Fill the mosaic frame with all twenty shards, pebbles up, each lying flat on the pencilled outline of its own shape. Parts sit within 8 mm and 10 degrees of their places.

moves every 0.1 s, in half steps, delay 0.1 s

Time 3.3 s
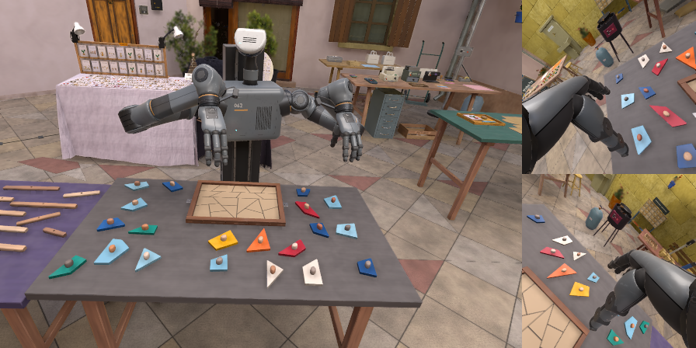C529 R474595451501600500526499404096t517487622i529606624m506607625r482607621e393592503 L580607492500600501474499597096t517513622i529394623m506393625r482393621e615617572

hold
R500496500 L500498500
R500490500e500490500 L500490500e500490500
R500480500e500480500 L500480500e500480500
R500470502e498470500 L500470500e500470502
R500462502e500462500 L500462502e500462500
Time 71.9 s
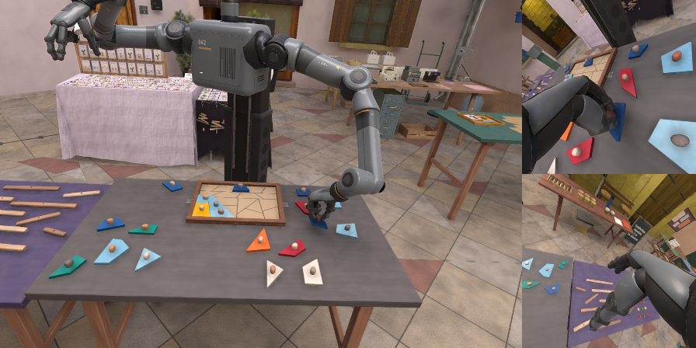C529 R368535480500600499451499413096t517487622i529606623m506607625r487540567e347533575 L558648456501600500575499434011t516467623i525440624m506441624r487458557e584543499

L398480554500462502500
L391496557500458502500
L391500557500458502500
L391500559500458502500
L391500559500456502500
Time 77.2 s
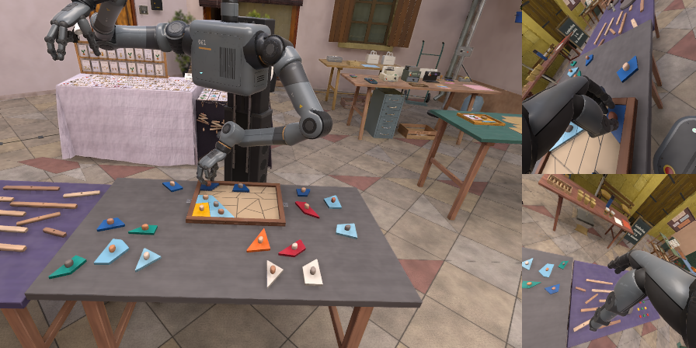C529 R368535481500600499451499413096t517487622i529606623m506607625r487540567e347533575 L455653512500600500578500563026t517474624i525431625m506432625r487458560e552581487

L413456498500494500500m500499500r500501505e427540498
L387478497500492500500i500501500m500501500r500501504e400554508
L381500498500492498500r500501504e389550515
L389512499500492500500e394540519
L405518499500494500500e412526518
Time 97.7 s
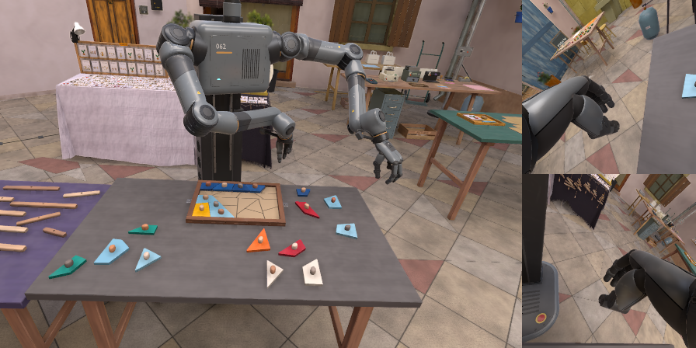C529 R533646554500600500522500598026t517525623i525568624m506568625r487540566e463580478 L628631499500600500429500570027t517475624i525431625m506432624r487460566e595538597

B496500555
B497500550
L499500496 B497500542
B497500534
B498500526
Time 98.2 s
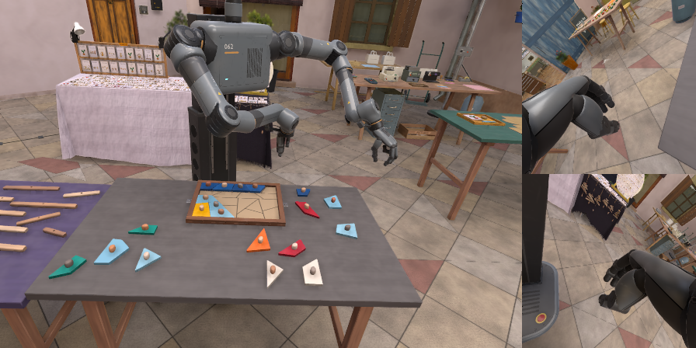C529 R533646568500600500504500600026t517525623i525568624m506568625r487540566e477580480 L637631531500600500417500556027t517475624i525431625m506432624r487460566e587538620

L498498498 B499500519
R500500498 L497500496500502500500 B499500510
L499500496
R500500498
hold
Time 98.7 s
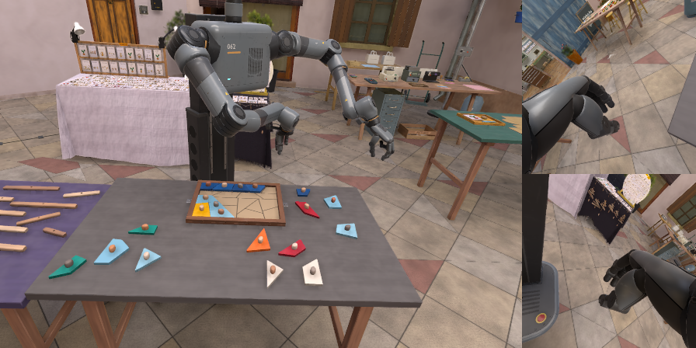C529 R532646571500600500499500600026t517525623i525568624m506568625r487540566e480580480 L637631539500600500415500552027t517475624i525431625m506432624r487460566e585538625

hold
hold
R515502478500512500500
R534502451500526500500
R550504426500542500500
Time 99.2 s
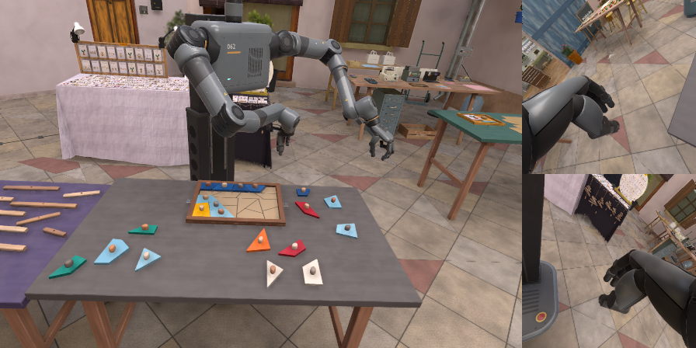C529 R536646566500600500508500600026t517525623i525568624m506568625r487540566e478580478 L637631539500600500415500552027t517475624i525431625m506432624r487460566e585538624

R561504413500556500500
R566506406500564500500
R566504406500564500500
R568504404498566500500
R566504408498566498500
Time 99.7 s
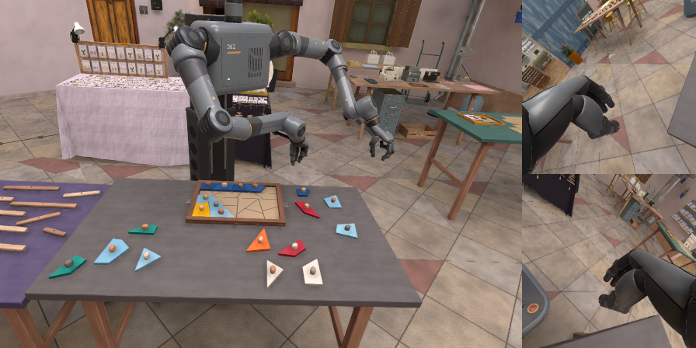C529 R553647542499600500560500580026t517525623i525568624m506568625r487540566e467583473 L637631539500600500415500552027t517475624i525431625m506432624r487460566e585538624

R568506404498566498500
R568504404500566500500
R566504406500566500500
R566504406498566498500
R566504408498566498500
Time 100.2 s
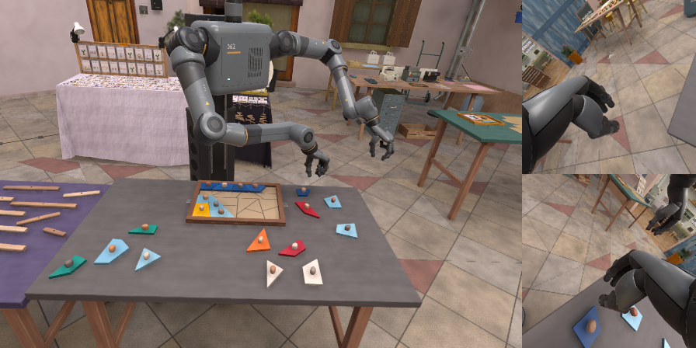C529 R571648517499600501595500532026t517525623i525568624m506568625r487540566e464588479 L637631539500600500415500552027t517475624i525431625m506432624r487460566e585538624

R564506410498564500500
R558510421498556500500
R550516435498546498500
R531524459498530498500
R514528482498514498500
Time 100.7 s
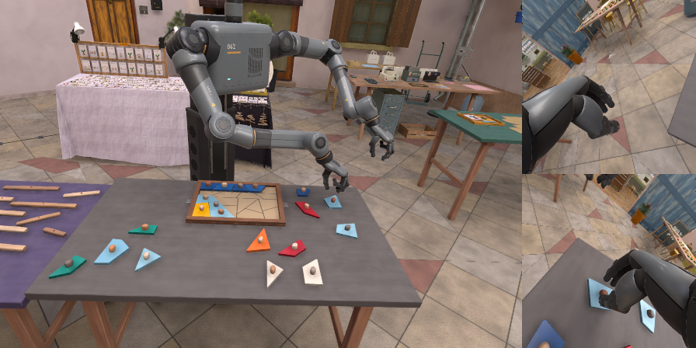C529 R584651498499600501599501487026t517525623i525568624m506568625r487540566e472589488 L638631539500600500415500552027t517475624i525431625m506432624r487460566e585538624

R505518495
hold
R500500502500500500500
hold
R500504500t500502500i500498500m500497500
R501520496500502500500t500504500i500496500m500495500
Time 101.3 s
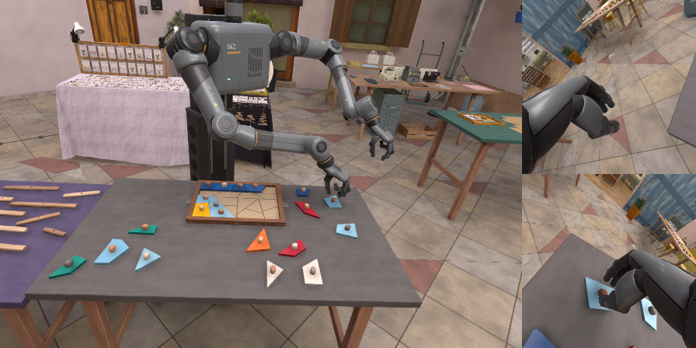C529 R585654497500600500599500485026t517525623i525568624m506568625r487540566e473589490 L637631539500600500415500552027t517475624i525431625m506432624r487460566e585538624

R503536492500504500500m500495500
R503536492t500503500i500496500m500495500
R502526498t500503500i500496500m500495500
R500514500i500496500m500495500
Rt500499500i500496500m500495500
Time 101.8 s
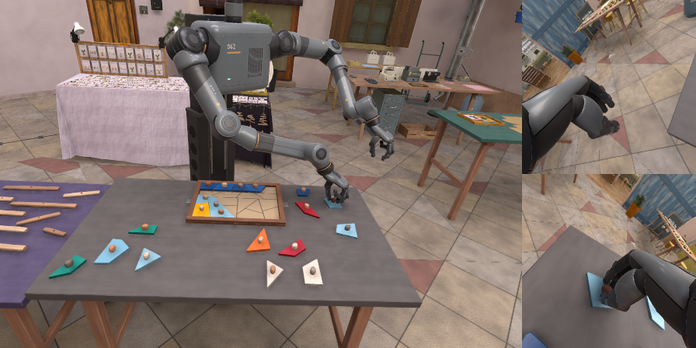C529 R586660496500600500599500483015t516529623i525562624m506560625r487540566e475589493 L637631539500600500415500552027t517475624i525431625m506432624r487460566e585538624

R498510498i500496500m500495500
R498510498i500496500m500499500
Ri500496500m500501500
Ri500495500
Ri499495500
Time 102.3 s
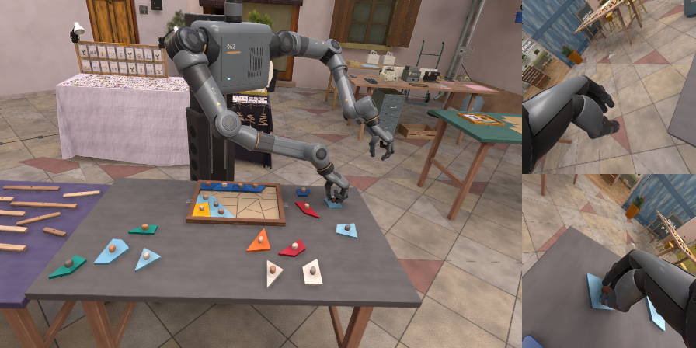C529 R586660496501600500599499483013t516528623i524558625m506557625r487540566e475589493 L637631539500600500415500552027t517475624i525431625m506432624r487460566e585539624

Ri499494500
Rt501507499i500497499m500497499
Rt501514497i500495497m500494497r500500497
R494508499t502518495i499493496m500493496
R496484499m500495498r500500497
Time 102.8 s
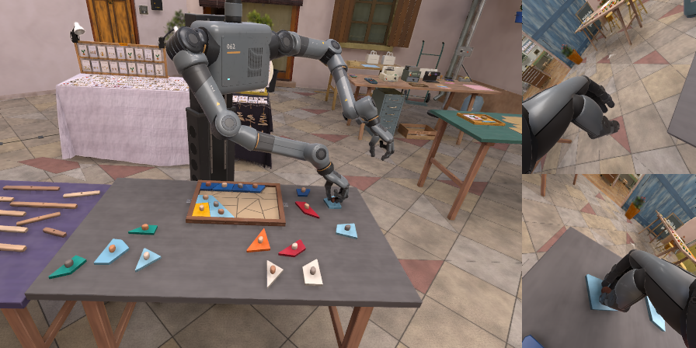C529 R586660496501600500599499483010t516529623i524556625m506555623r487540565e475589493 L637631539500600500415500552027t517475624i525431625m506432624r487460566e585539624

R493456495i499491497m500494498r500500497
R474430487t502515496r500500497e460504459
R442426476t501510498i499493498m500495498r500500497e434508446
R412452464t501512497i499492497m500494497r500500497e408514450
R393480454500500500500t502514496e391514456
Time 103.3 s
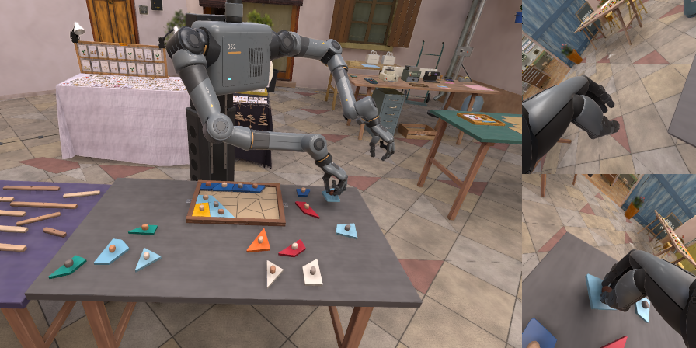C529 R578647492500600500599500483009t516530623i524556625m506555624r487540560e462591483 L638631539500600500415500552027t517475624i525431625m506432624r487460566e585538625

R382498452t502516496i499491497m500493497r500501498e384508463
R383500454e383498468
R385500453r500501499e385490473
R384500451i499491496r500501499e386480477
R385502453e388470481
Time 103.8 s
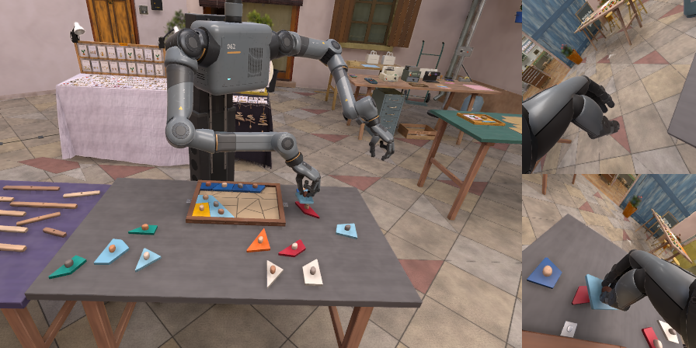C529 R545646478501600500598499483008t516530624i524555625m506555624r487542557e431591475 L637631539500600500415500552027t517475624i525431625m506432624r487460566e585538624

R387504455e393462484
R404510463e414464492
R425520470e435472497
R455528482e466488503
R483530492e491500507
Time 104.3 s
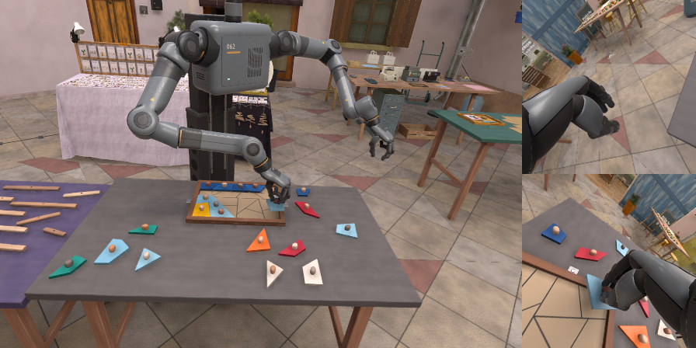C529 R523649469500600500598500483008t516530624i524555625m506555624r487542557e410583473 L637631539500600500415500552027t517475624i525431625m506432624r487460566e585539624

R498520498e503504506
Re502502502
hold
hold
R501506504498506500500
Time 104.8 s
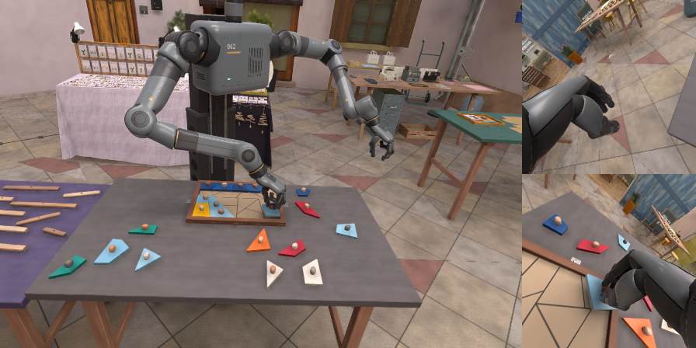C529 R522653469500600500598500483008t516530624i524555625m506555624r487542557e410584474 L637631539500600500415500552027t517475624i525431625m506432624r487460566e585538624

R501512510498510500500
R501518510
R501520504
R504520497
R507516495
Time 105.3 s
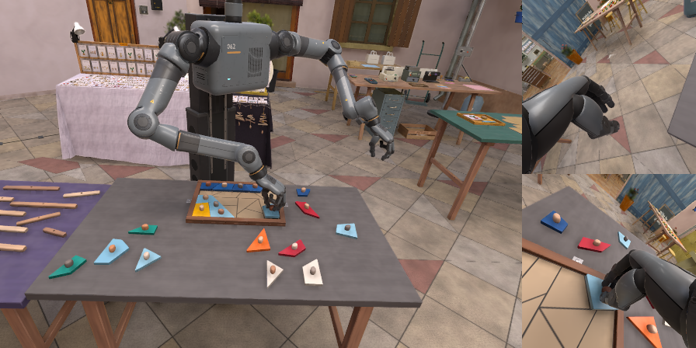C529 R522657470500600500598500478008t516530624i524555625m506555624r487542557e411587478 L637631539500600500415500552027t517475624i525431625m506432624r487460566e585538624

R508508497
R504504497
hold
R500502500t502516495i499493497r500501499
hold
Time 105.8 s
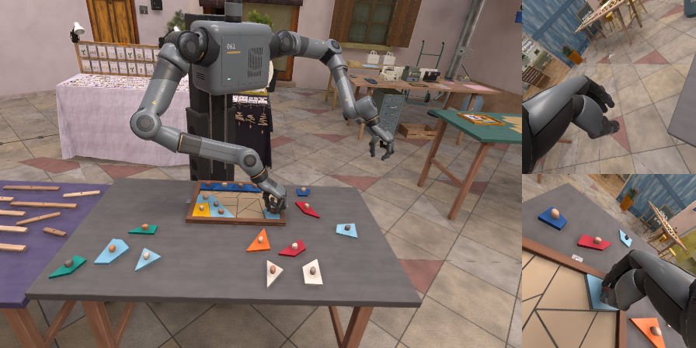C529 R523658470500600500598500478008t516530624i524555624m506555624r486543556e413588478 L637631539500600500415500552027t517475624i525431625m506432624r487460566e585538624

hold
Rt501508498i500496499m500496498 L484506474500502500500
R500500500t500500501i500499500m500499500r500499501 L468512446500504500500
Rt500499500i500501500m500501500 L455518419500508500500
Rt500499500i500502500m500502500 L446520404500512500500
Rt500499500i500502500m500503500 L439522395500514500500
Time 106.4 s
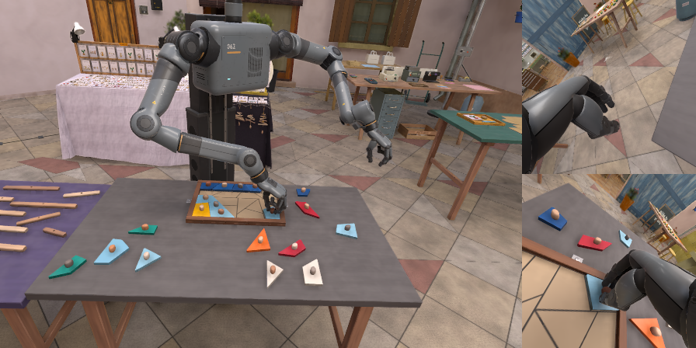C529 R523658470500600500598500478013t516527624i524557625m506557624r487542557e413588478 L627635521500600500419500558027t517475624i525431625m506432624r487460566e586549617

R500496498t500498500i500503500m500503500 L441520397500514500500e507554434
R497470496500502500500t500492499i501511500m500511500r500499503 L439520395500514500500e506550426
R492442489500506500500t501494499r500499505 L439520395500514498500e500550423
R473434463500514500500t501499500r500498506 L439522397500514500500e495548420
R450440432500524500500t500503500r500499506 L439520397500512500500e491544417
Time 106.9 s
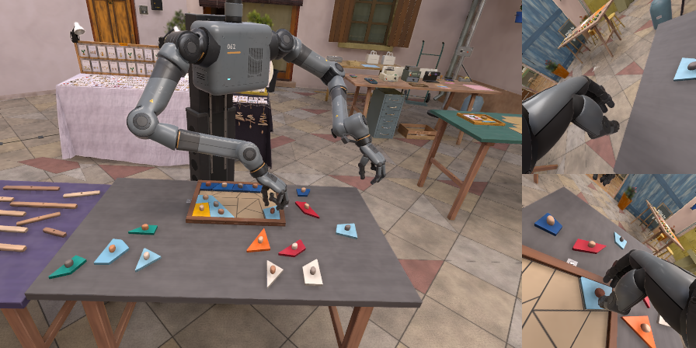C529 R521649466500600499596500473029t517522623i525567625m506567624r487540562e409584475 L613640495500600500426500567027t517475624i525431625m506432624r487460566e587562598

R437456412502532500500 L439522397500512500500e484540413
R432472402502536500500t500502500r500500503 L439522395498514498500e480534410
R430480401500536500500 L441522395498514500500
R430480403498534502500 L442522401500512500500
R430478401498536502500e467464496 L447524410500512500500
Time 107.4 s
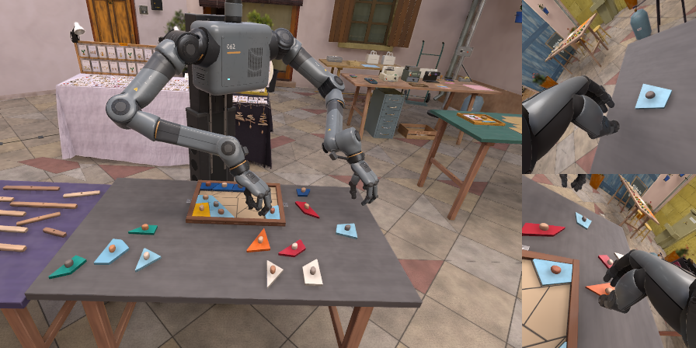C529 R503640441500600500583500445026t517525624i525568625m506568624r487540567e396574475 L597646467500600500434499576027t517475624i525431625m506432624r487460566e581571573

R432480400498536500500 L456528427500510500500
R430480401498536500500 L473532451498506500500
R430480403500536500500 L487534478
R430478403500536502500 L497524496
R432478402498534502500
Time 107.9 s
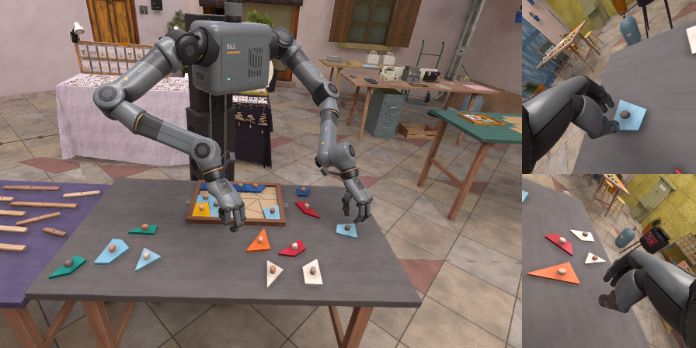C529 R484635414500600501561500420026t517525624i525568625m506568624r487540567e390567474 L590654456500600500438500579027t517475624i525431625m506432624r487460566e573575561

R439480411498532500500e496482488
R447484422500528500500
R460488443500522500500
R470490460498516502500
R485494480
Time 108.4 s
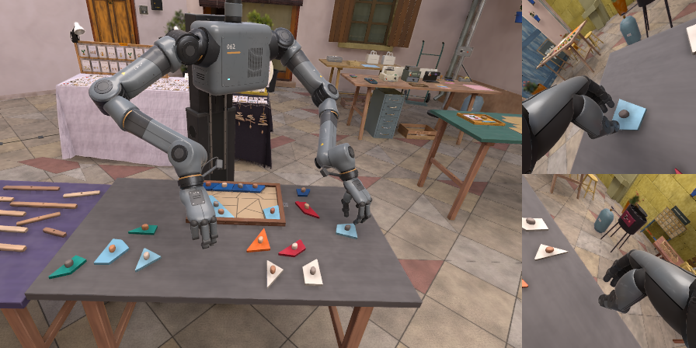C529 R472631395500600500541500409026t517525624i525568625m506568624r487540567e390564472 L590654456500600500438500579027t517475624i525431625m506432624r487460566e573575561

hold
R500500500500500500500 L500500500
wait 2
L490502487500504500500
L481508476500506500500t500497500i500503500m500502500
L483522480t500495500i500505500m500505500
